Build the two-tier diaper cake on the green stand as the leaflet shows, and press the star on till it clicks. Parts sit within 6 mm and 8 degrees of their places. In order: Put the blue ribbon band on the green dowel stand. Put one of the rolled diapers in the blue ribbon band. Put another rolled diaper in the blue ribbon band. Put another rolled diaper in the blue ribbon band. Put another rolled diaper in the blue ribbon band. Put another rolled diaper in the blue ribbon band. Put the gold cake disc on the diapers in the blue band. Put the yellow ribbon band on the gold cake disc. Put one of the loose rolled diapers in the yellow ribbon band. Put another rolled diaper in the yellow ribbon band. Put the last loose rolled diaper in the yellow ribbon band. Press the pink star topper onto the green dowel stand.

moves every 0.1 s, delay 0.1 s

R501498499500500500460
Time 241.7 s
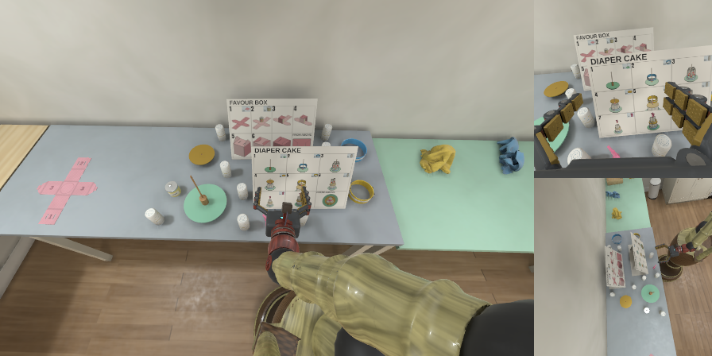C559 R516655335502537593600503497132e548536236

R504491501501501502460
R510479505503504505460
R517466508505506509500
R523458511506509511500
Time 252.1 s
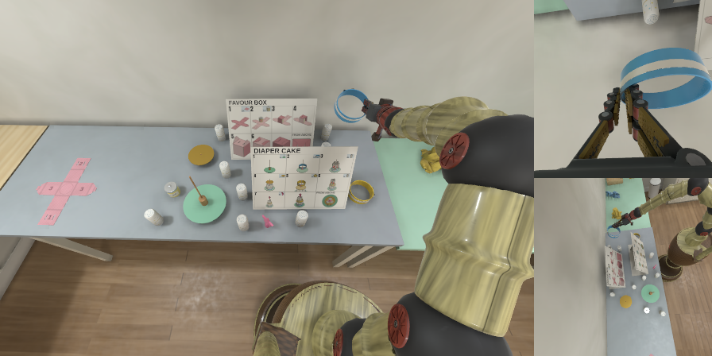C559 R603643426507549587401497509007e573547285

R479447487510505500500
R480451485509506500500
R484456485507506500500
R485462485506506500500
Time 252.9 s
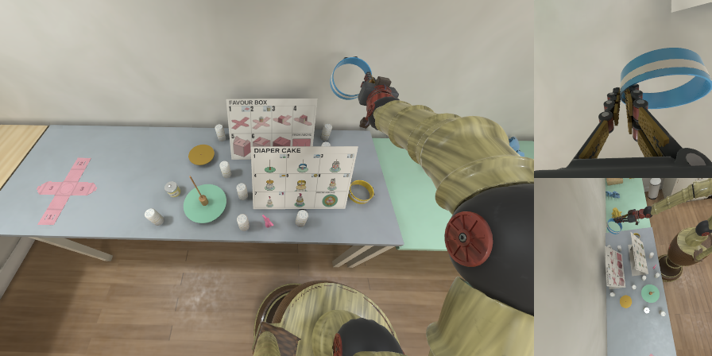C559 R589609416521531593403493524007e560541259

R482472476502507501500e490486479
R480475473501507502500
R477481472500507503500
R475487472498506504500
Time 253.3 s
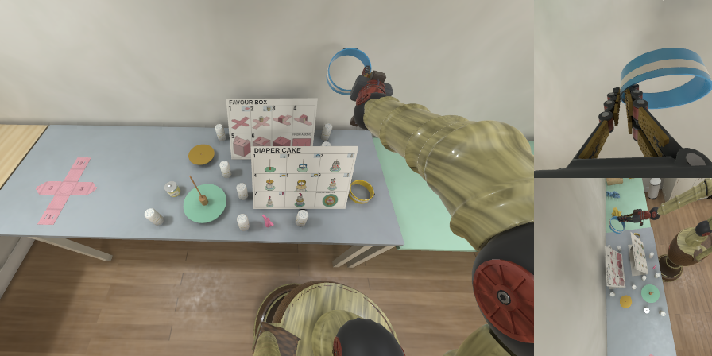C559 R581599406529529591406491533007e556535248

R472496472496505504500
R468503470494503504500
R464510469492502505500
R462516468490501505500
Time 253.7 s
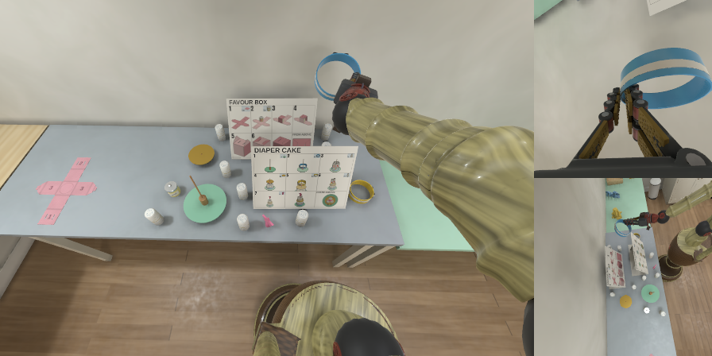C559 R568598394533536587409488539007e554528240

R461523468488499505500
R461528469488498504500
R462531471488497504500
R464533471487496503500
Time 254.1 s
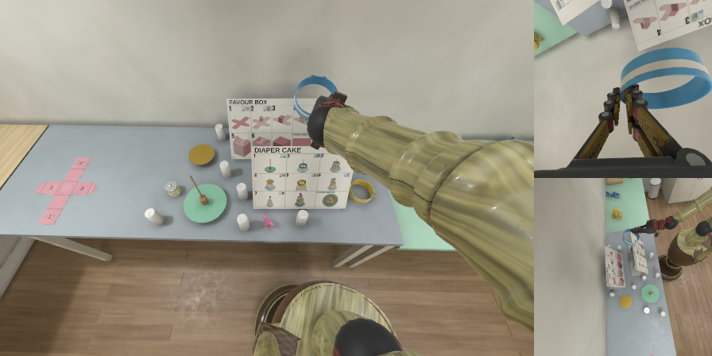C559 R552608381530551581409489540007e553524235

R466535471487496503500
R468537471487496502500
R471538471487495501500
R475536472488495501500
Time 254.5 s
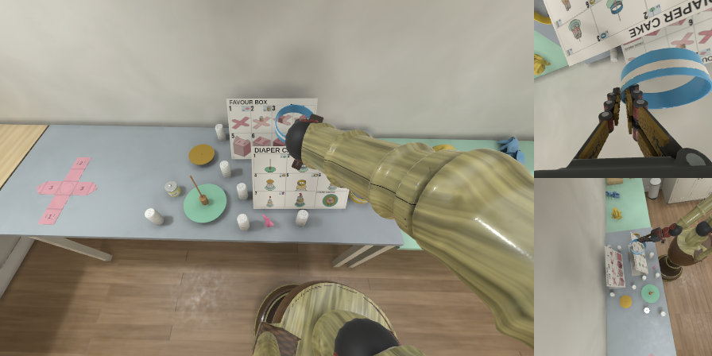C559 R538623369524565572407494537007e553523235

R480532475490496501500
R486525480492497500500
R491518486494498500500
R496509493
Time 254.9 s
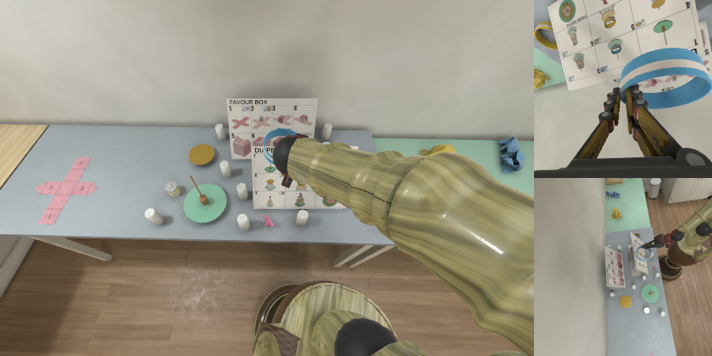C559 R530635360521574564405499532007e551522237

hold
R500498499500500500500
R501498498
hold
B498504500
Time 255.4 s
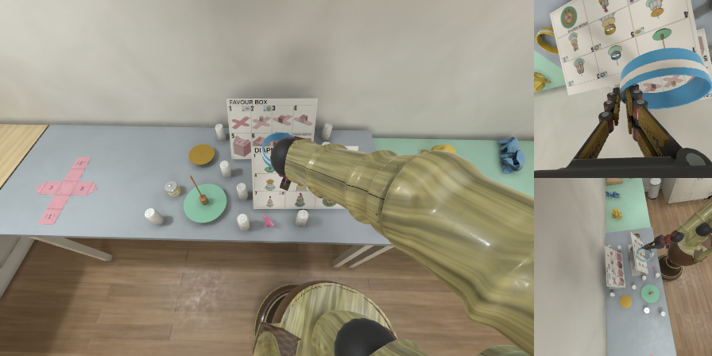C559 R530637359521575563405500532007e551522239

B495509500
B492515500
B490521500
B487527500
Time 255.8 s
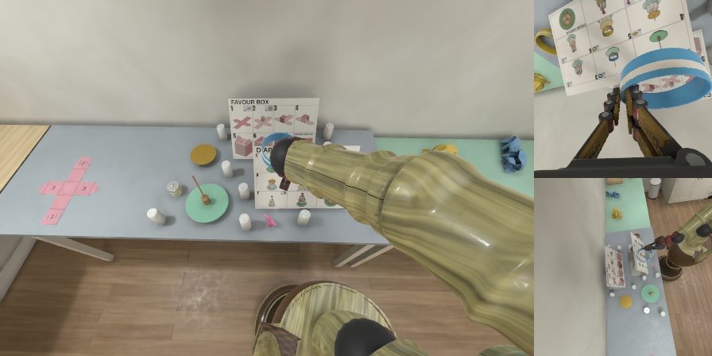C559 R529637359521575563405499532007e548523238

B484531500
R500498499 B482536500
B480540500
B479543500
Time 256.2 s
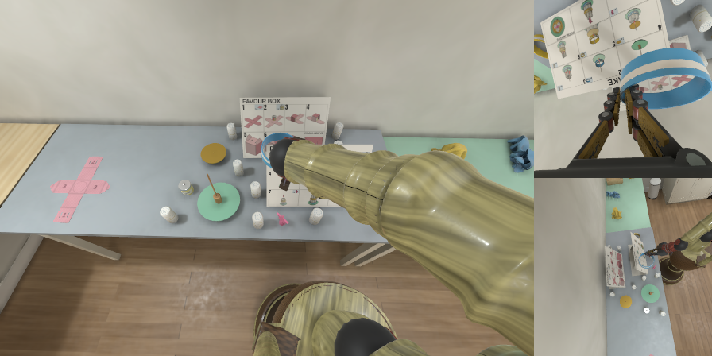C559 R529637359521575563405500532007e550523239

B477544500
B477546499
B476547499
B476547500
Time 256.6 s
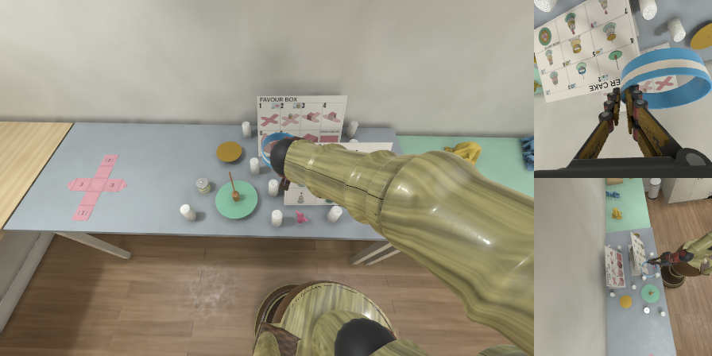C559 R529637359521575563405500532007e550522239

B477546500
B478545500
B479542500
B480539500
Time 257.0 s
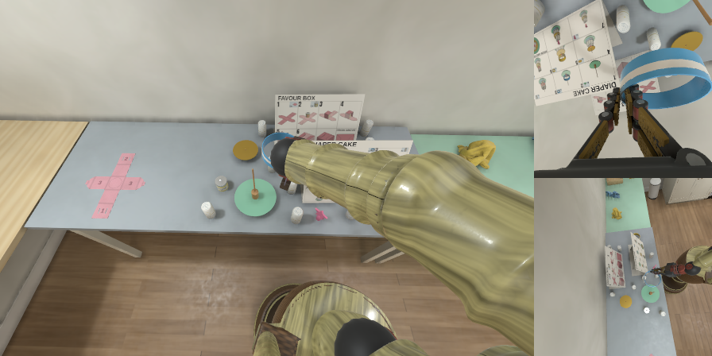C559 R530637359521575563405500532007e551522239

B482535500
B485530500
B488525500
B490520500
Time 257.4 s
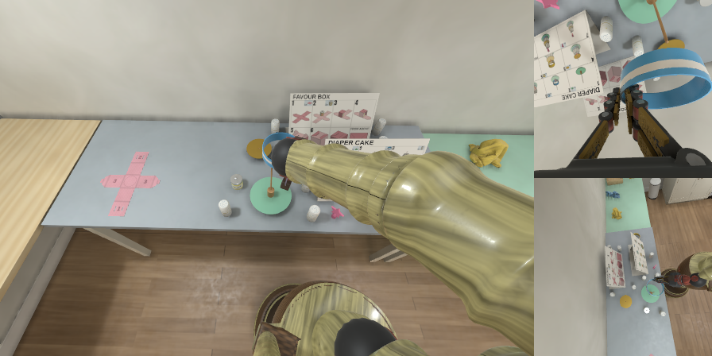C559 R530637359521575563405500532007e552522239

B493514500
B496508500
hold
hold
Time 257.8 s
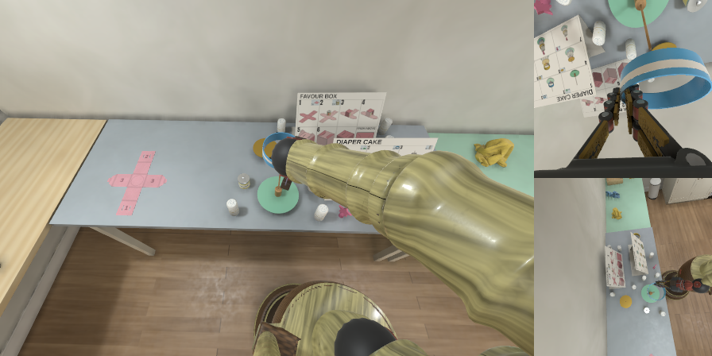C559 R531637359521575563405500532007e552522239

hold
hold
hold
R499510499
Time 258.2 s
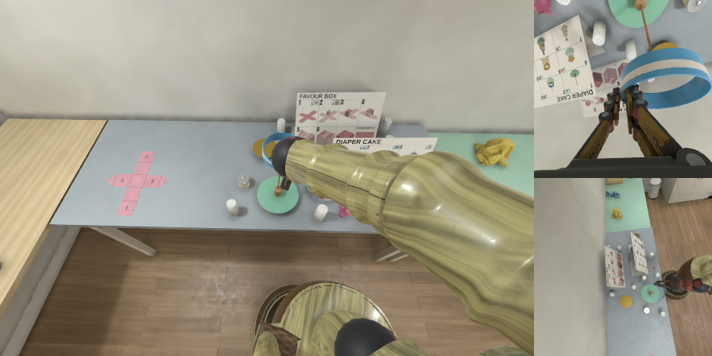C559 R530637359521575563405499532007e550523238

R500524499
R501540500
R501549500500499500500
R500554499
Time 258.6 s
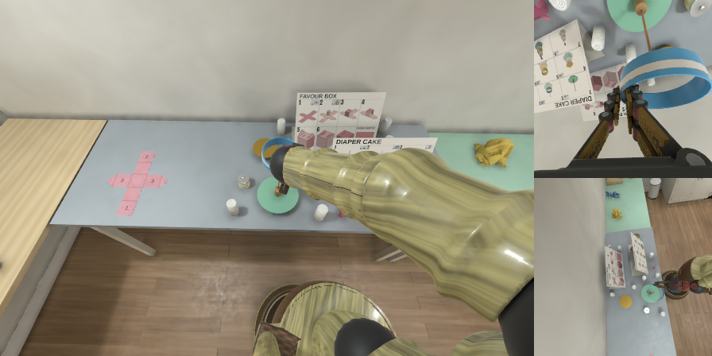C559 R529646360521575562405500532007e548525245

R500554498
R500554497
R501555497
R501555498
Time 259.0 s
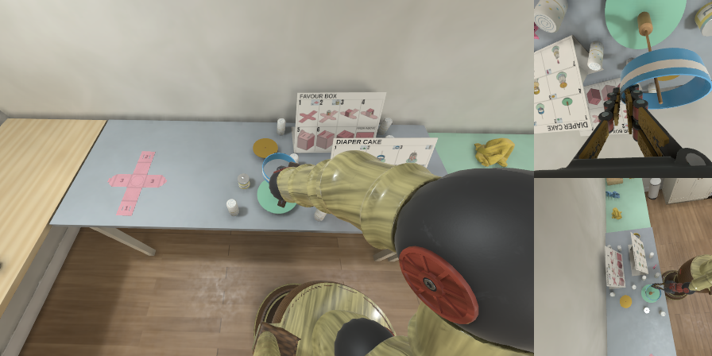C559 R530670360521575562405500532007e542534258

R500555498
R500551498
R500546498
R501535498
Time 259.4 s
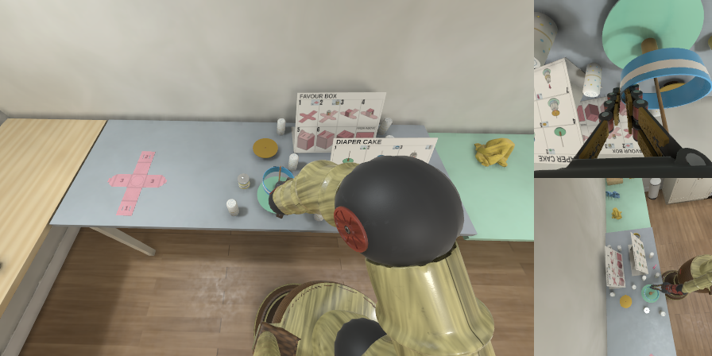C559 R530693359521575562405501532007e536548271

R501524498
R501511498
hold
hold
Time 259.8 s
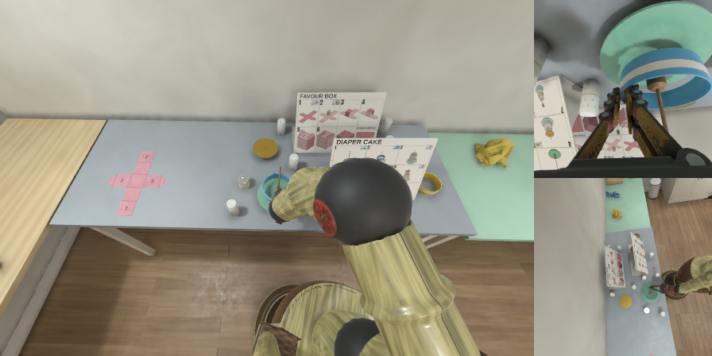C559 R530704359521575562405500532007e533556276

hold
hold
hold
R501498500
R501498500
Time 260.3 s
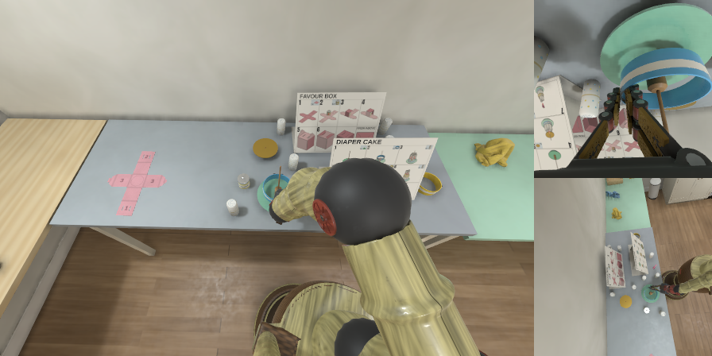C559 R530704359521575562405500532007e533556277

hold
hold
R501503498500500499500
R502508496499500498500
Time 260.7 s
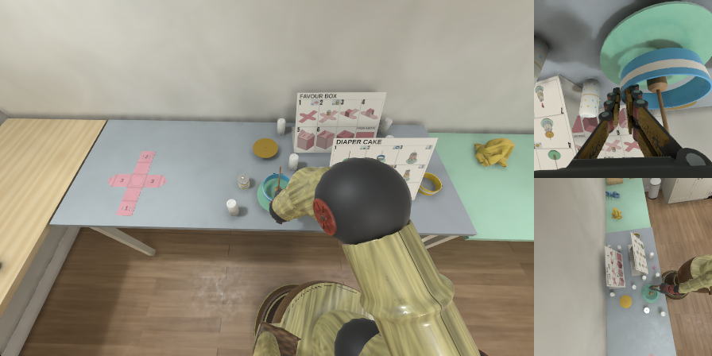C559 R530704359521575562405500532007e533556277

R502510496499500498500
R501508497
R501507497
R502505497500500500500
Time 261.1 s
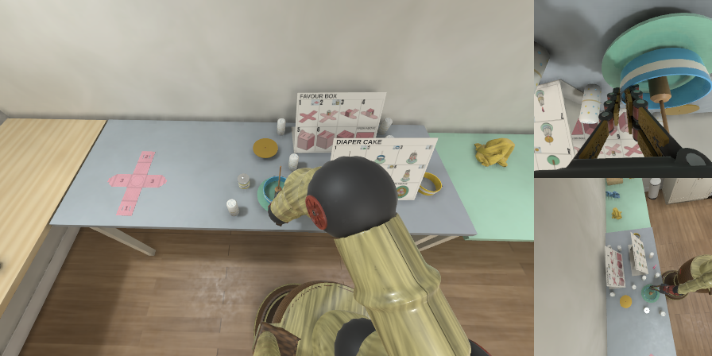C559 R530709358523576561405503532007e532559279

R501502498
hold
hold
R501498499
hold
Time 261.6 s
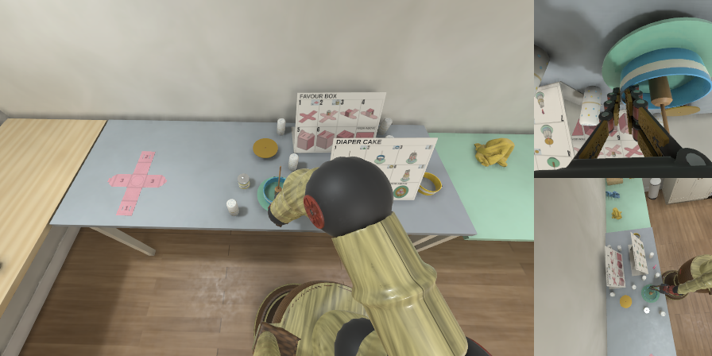C559 R530710359523575562405503532007e531560280

hold
hold
R500499499501500500520
hold
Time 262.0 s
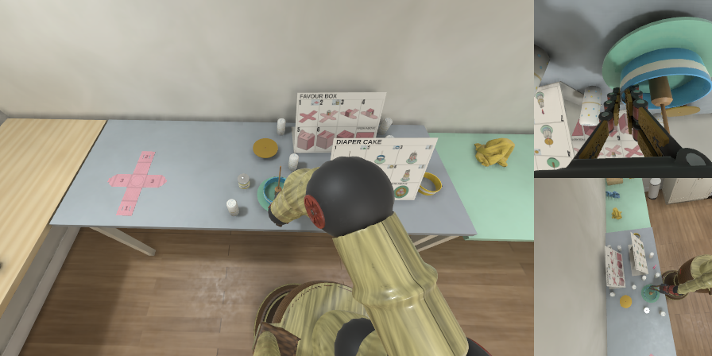C559 R530710358523576561405503532007e531560280

hold
hold
R501498499
hold
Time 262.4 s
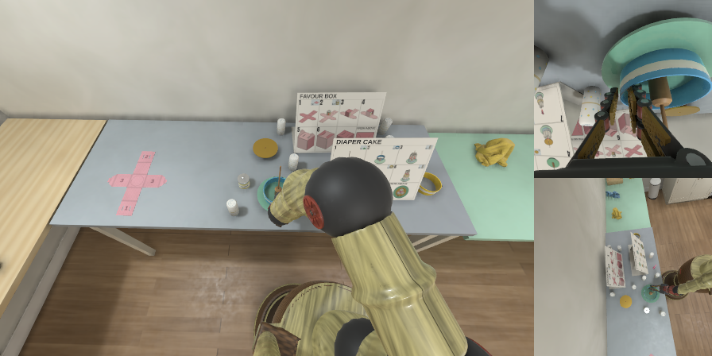C559 R530710359523575562405503532017e531560280

hold
hold
hold
hold
R498491491499500500500
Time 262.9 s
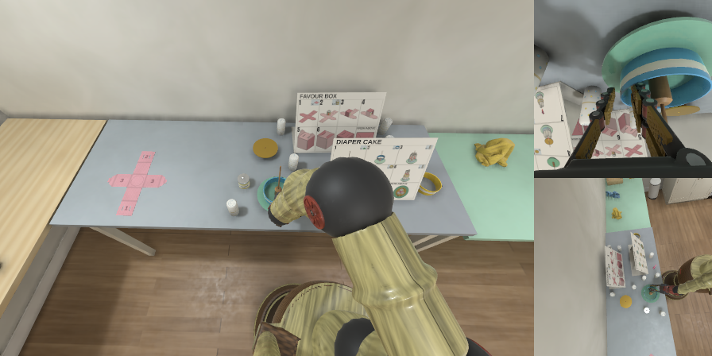C559 R530710358523575562405503532028e531560280

R496482484
R495470480
R498463483500500500534
R507457497500499500500
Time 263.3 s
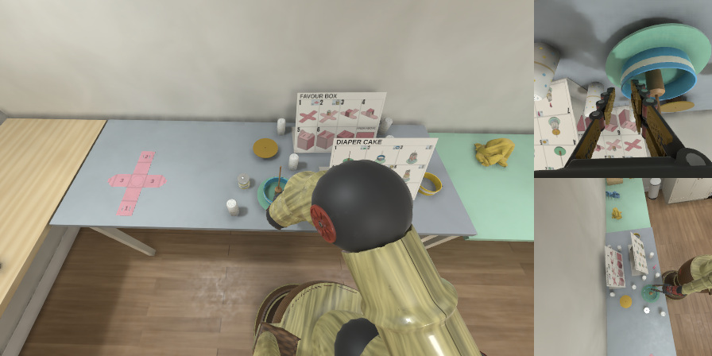C559 R529702353522576561405503531028e532554274

R517456512
R523456525500499500500
R522458531
R518460535
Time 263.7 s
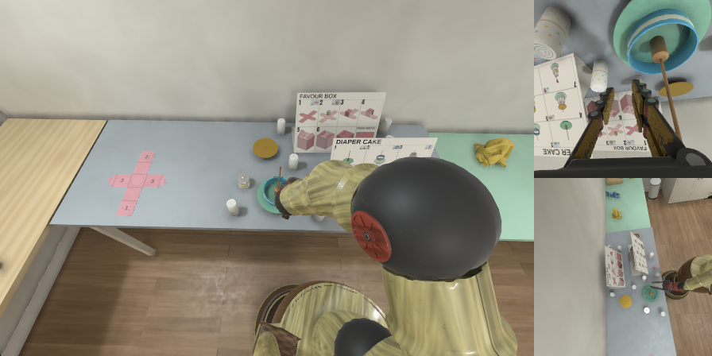C559 R535684359521576562404502529034e539542267

R512463538501501499500
R505468542501503499500
R498474546501505500500
R491481549502507500500
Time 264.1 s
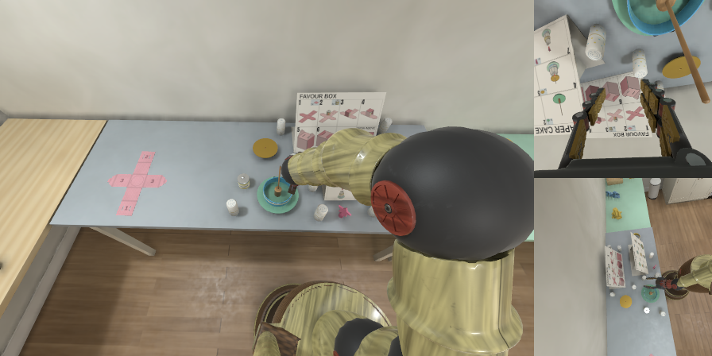C559 R538671376523576562405503532062e542536270

R486487549502508500500
R484493549502508500500
R483499549502507500500
R484506549502506500500
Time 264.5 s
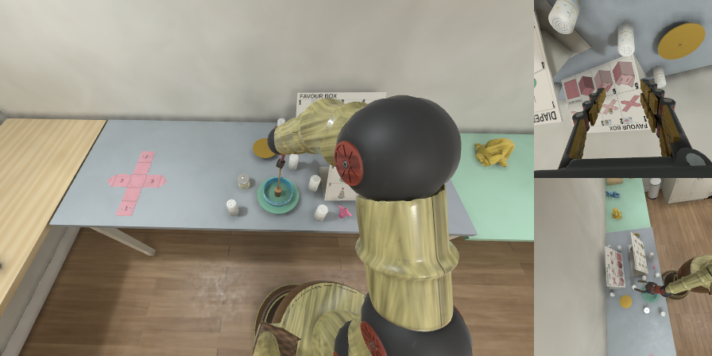C559 R532667397529575560409502542062e537539283

R484510548502506500500
R485515547502505501500
R486518547502504501500
R488520546502503500500
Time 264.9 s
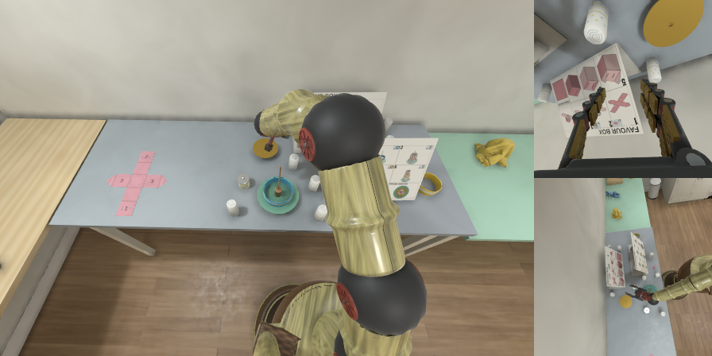C559 R525673417534575557413501550062e530551299

R488521545502502500500
R488522545502502500500
R489522545502502500500
R490521542501502500500
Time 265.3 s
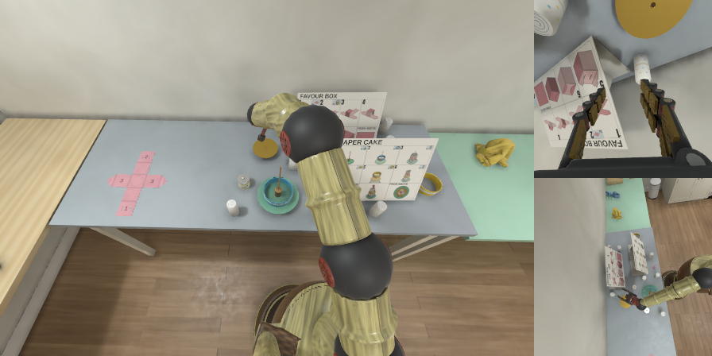C559 R520683437537574556416501554062e525568313

R492519538
R494513529502500500500
R497509519
R499502509
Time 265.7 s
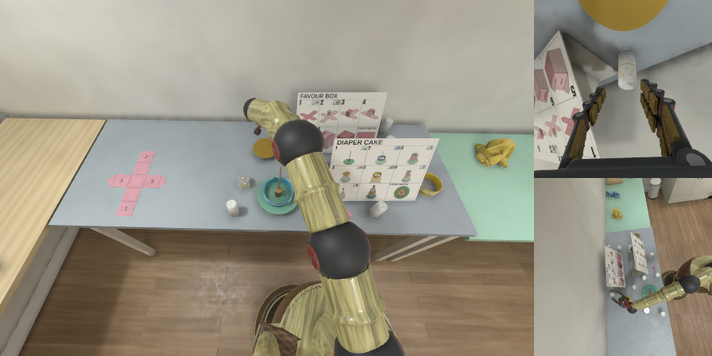C559 R516691451538574555417501556062e521586323

hold
hold
hold
hold
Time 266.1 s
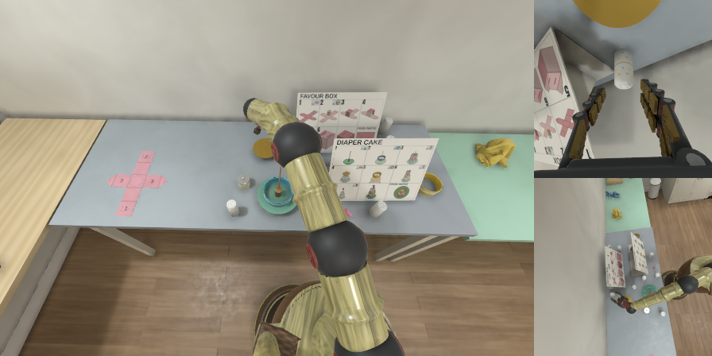C559 R516692453538574556417501555062e521589325

hold
R503505503
R505512507
R507519509
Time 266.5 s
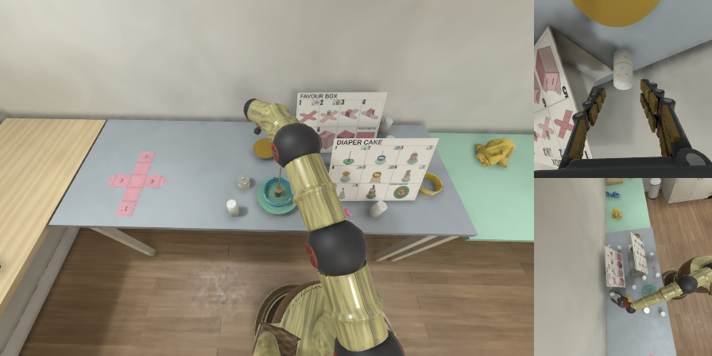C559 R516694454538574556417500555062e521591326

R508518511
R508516510
R508513509501500500460
R507510507501500500460
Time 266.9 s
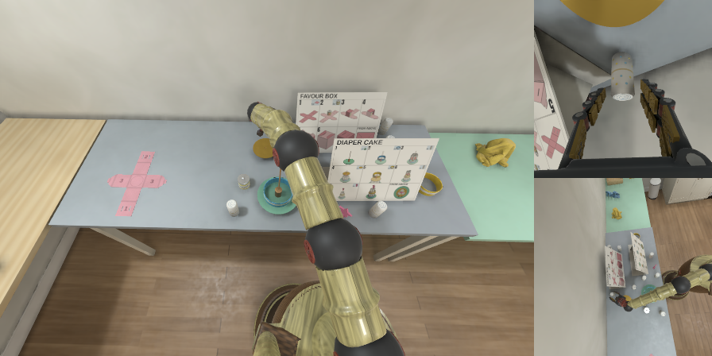C559 R519702459538574556417501555062e522600329

R507508505501500500460
R504503502
R502500499500500500460
R500497498500500500460
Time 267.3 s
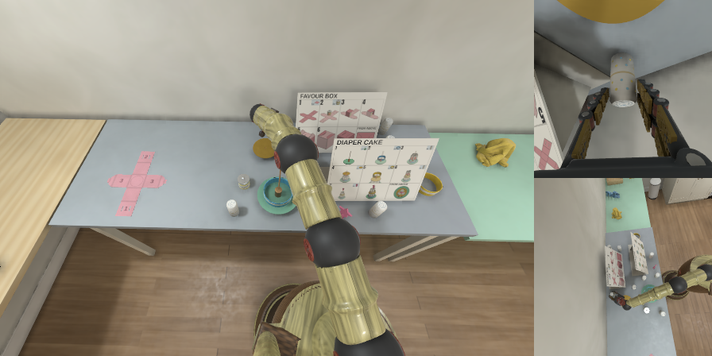C559 R521706461538573556417500555046e523606331

R501498498500500500460
R501498498501500500490
R501498498501500500490
R501498497500500500490
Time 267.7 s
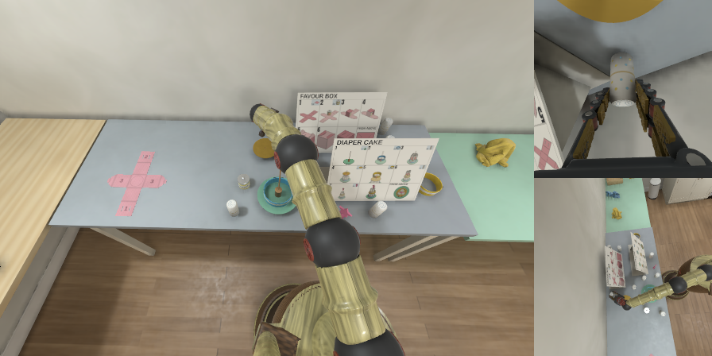C559 R521705462538573557417500555043e523606331

hold
R501498498
hold
R500492498
R500481497
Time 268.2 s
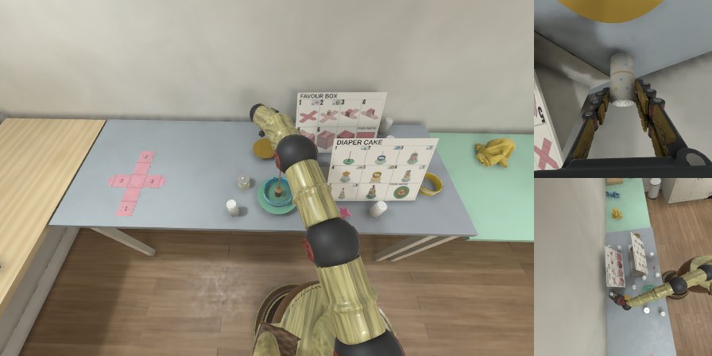C559 R521705462538573556417501555043e523606332

R497469490500499501500
R491462477
R488462464500498500500
R490467456500498499500
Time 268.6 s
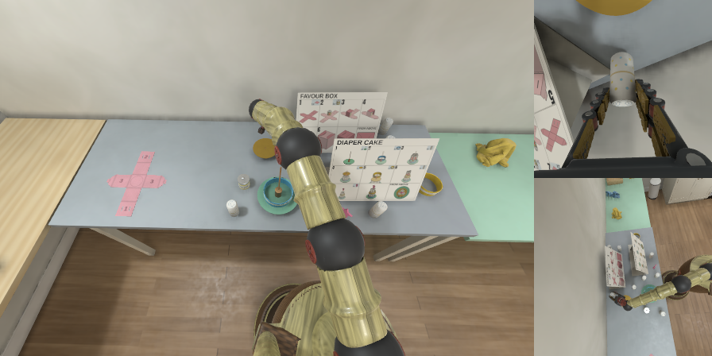C559 R519696457537574557416500554043e523595327

R496473451500498500500
R502476450499497500500
R506476450499497500500
R506477449499497500500
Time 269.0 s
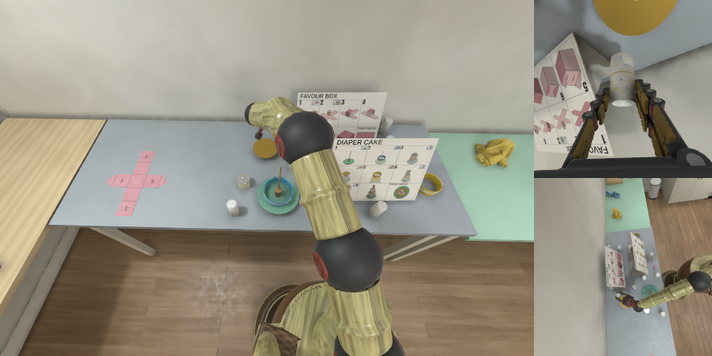C559 R516684439534573560414499550043e523572316

R505477448499497500500
R504477448499497499500
R504477448499497499500
R504478448499497500500
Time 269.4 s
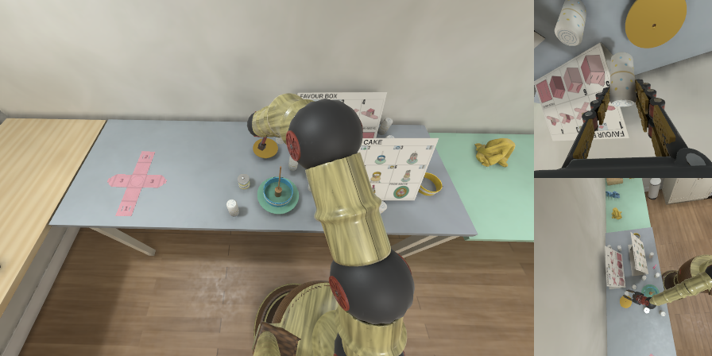C559 R518675419531573561411499545043e526555301

R505478448499498500500
R506478449499498500500
R505478449499497500500
R505478449499497500500
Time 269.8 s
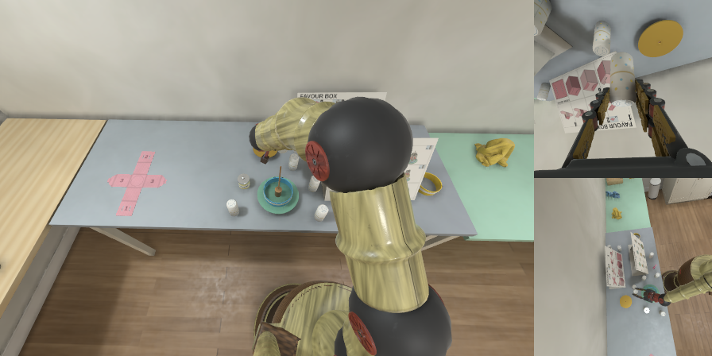C559 R520666398528573563409499541043e531542285

R505479450499498499500
R504480454499498499500
R503483462
R503487472499499500500
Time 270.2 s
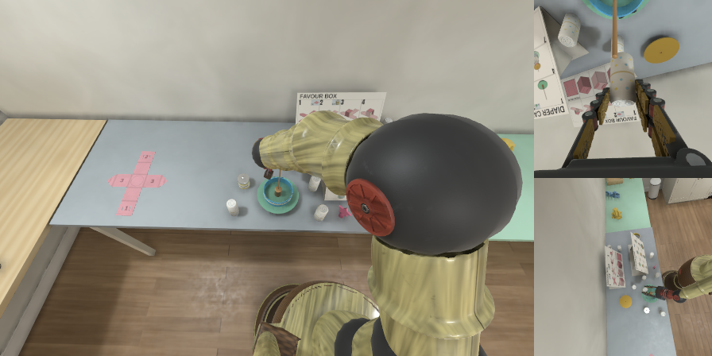C559 R521658379525573564407500537043e536532268

R502492483
R501496492
hold
hold
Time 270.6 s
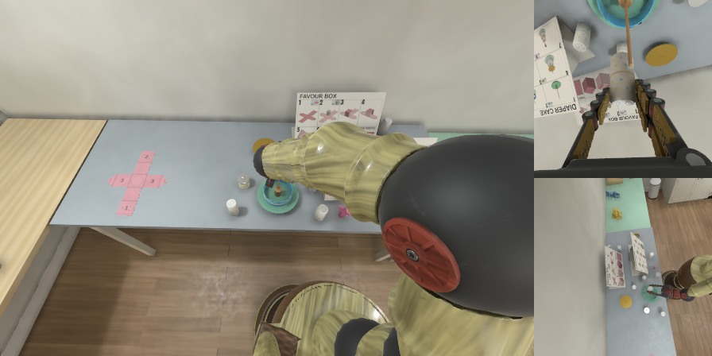C559 R522655371525573563407500536043e539529261

hold
hold
R502498498
R502498497
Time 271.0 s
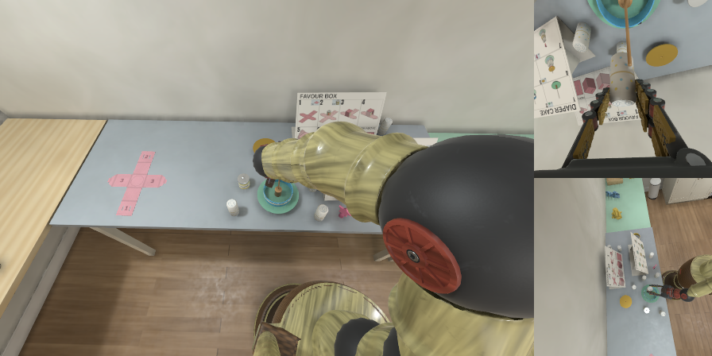C559 R522655371525573563407500536043e539529260

hold
R501497498
hold
hold
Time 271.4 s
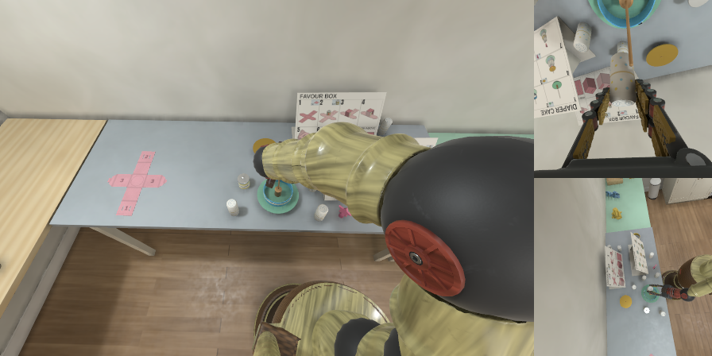C559 R522654370525573563407500536043e539529260

R500507498
R499514498
R498519498
R497519498
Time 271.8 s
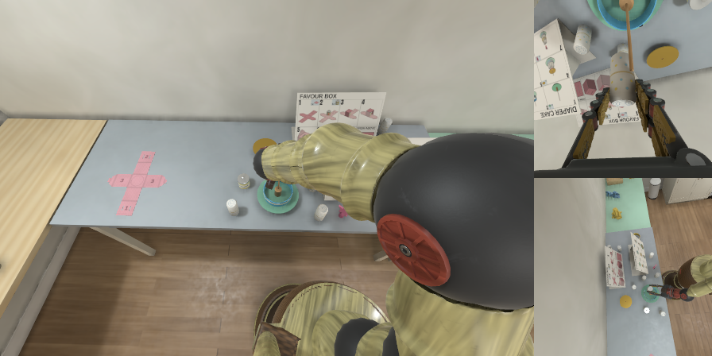C559 R522657370525574563407501536043e538530262

R499523497
R500528498
R501531498
R500532499
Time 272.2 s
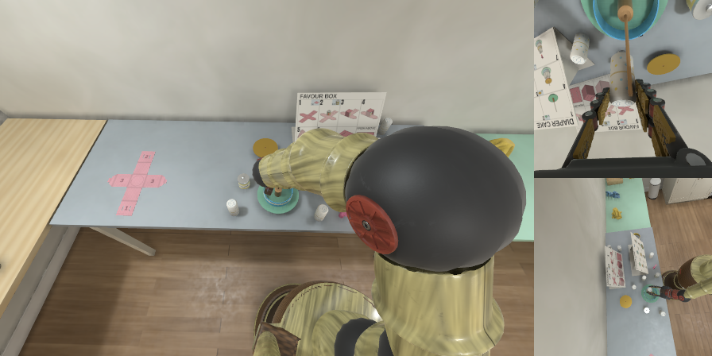C559 R521668370525573563407501537043e535534268

R500532498
R500533498
R501532498
R501531499
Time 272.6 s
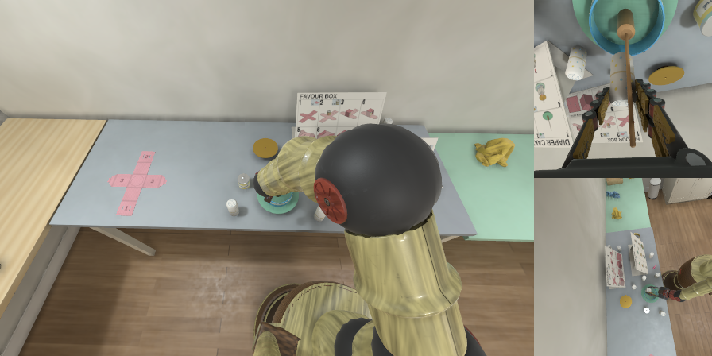C559 R521682370525573563407501537043e530542276

R501526499
R501521498
R501515498
R500511498
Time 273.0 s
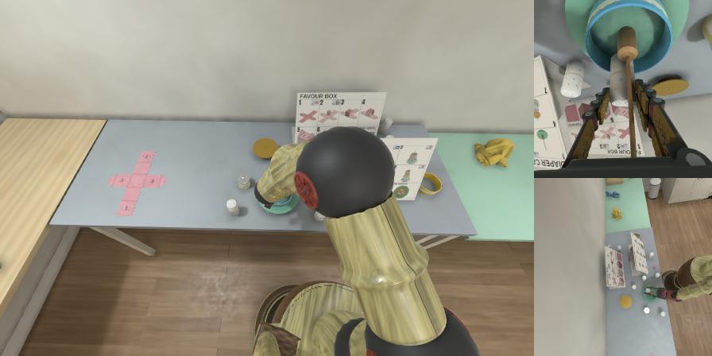C559 R522694370525573563407501537043e527550283

R500506498
hold
hold
R501499499500500500514
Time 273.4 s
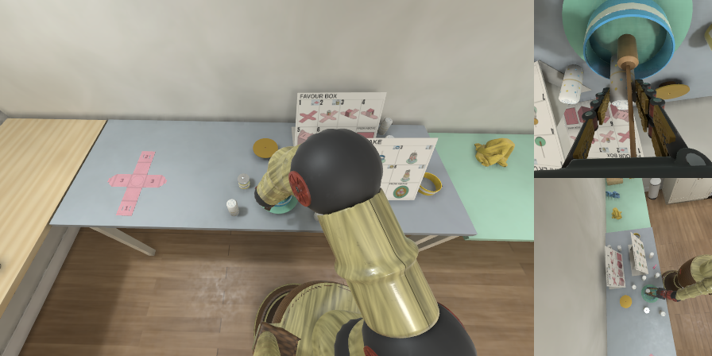C559 R521698370525573563407501536043e526552285

R501499499500500500509
hold
hold
hold
hold
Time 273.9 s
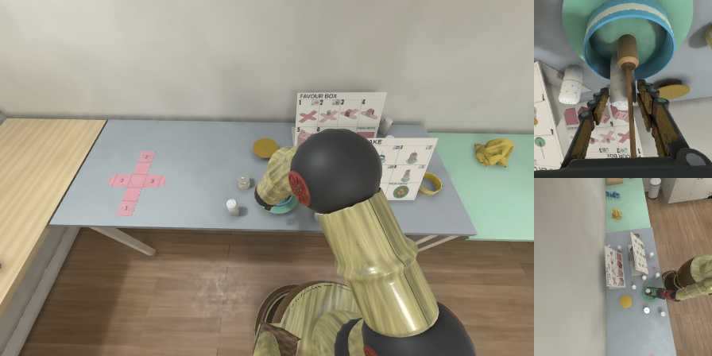C559 R521698370525573563407501536052e526552285

hold
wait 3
R500499499
hold
hold
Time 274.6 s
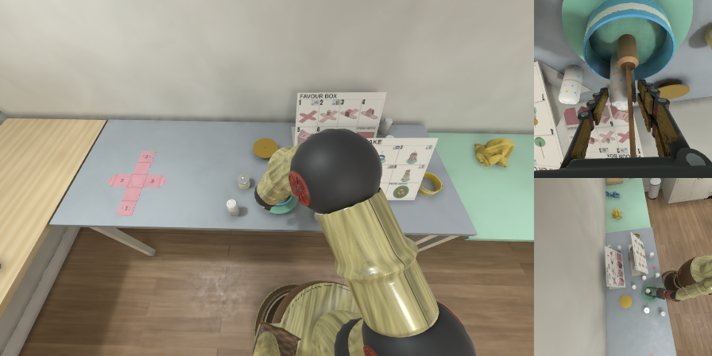C559 R521698370525573563407501536052e526552285

R501498499
hold
R500496498
R498490492
R494481483
R491470473
